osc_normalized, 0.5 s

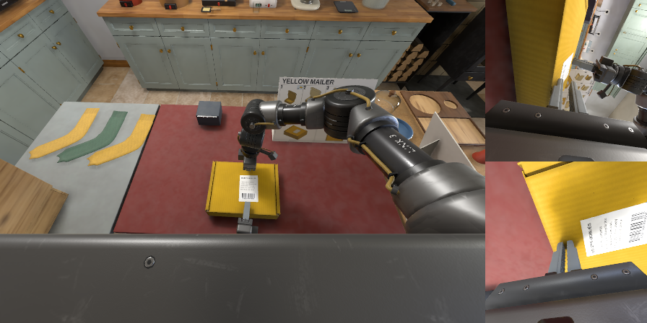R 479 -26 78, 0 3 -100, -100 7 0, 6. L 306 -17 85, 97 -12 -22, 22 -2 97, 13. Base. Head 0 60. Camera 114 0 755, 50 0 -87, 0 -100 0

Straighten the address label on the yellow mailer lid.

[-0.001, -0.005, 0.000, 0.000, 0.000, 0.000, 0.85, 0.037, -0.010, -0.012, 0.028, 0.011, 0.083, 0.76, 0.000, 0.000, 0.000, 0.000, 0.000]
